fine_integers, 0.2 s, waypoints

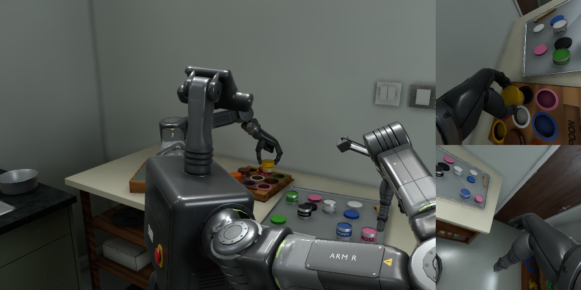R 416 -186 231, 0 0 -100, 94 34 0, 96, tips 15 -12 123, 21 106 124, 4 106 125, -13 107 122, -28 104 102. L 502 559 109, 0 0 -100, -96 29 0, 44, tips 14 -17 124, 24 -76 125, 7 -77 125, -11 -43 56, -22 -41 51. Base. Camera -221 -781 646, 34 89 -29, 93 -36 -1
41588,-18556,23119,18009,25733,24,9600,1494,-1205,12306,2111,10565,12424,395,10633,12532,-1255,10668,12163,-2815,10436,10223,50220,55934,10855,18638,-25246,34,4397,1391,-1726,12427,2419,-7596,12522,661,-7652,12522,-1052,-4279,5611,-2193,-4146,5115,0,0,0

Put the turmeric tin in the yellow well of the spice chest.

41680,-18651,23058,18161,25568,84,9600,1492,-1200,12307,2113,10562,12425,393,10631,12533,-1256,10666,12164,-2816,10434,10224,49726,62062,10835,20503,-23742,43,3006,1678,-4311,11831,2184,-6309,12325,595,-6562,12202,-982,-4243,5568,-2151,-4147,5111,-51,-6,3
